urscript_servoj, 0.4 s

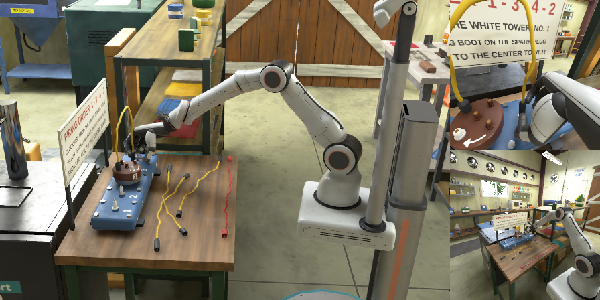R joints 11 40 84 61 19 -39, 868 -45 103, 28 46 -84, 90 -43 6, 16, tips 25 40 154, 25 93 156, 9 62 105, -14 58 92, -31 57 82. Torso joints 529. Base. Camera 121 1640 1007, 20 -88 -43, -97 -23 2
servoj([0.1997, 0.7025, 1.4645, 1.0616, 0.3343, -0.6740])
rq_move(225)
set_thumb([0.025, 0.040, 0.154])
set_index([0.025, 0.093, 0.156])
set_middle([0.009, 0.062, 0.105])
set_ring([-0.014, 0.058, 0.092])
set_little([-0.031, 0.057, 0.082])
set_torso([0.529])
set_base([0.000, 0.000, 0.0000])

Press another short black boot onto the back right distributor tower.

servoj([0.2125, 0.6114, 1.5866, 1.2651, 0.1987, -0.9930])
rq_move(224)
set_index([0.025, 0.094, 0.156])
set_middle([0.009, 0.062, 0.106])
set_ring([-0.014, 0.057, 0.094])
set_little([-0.030, 0.056, 0.084])
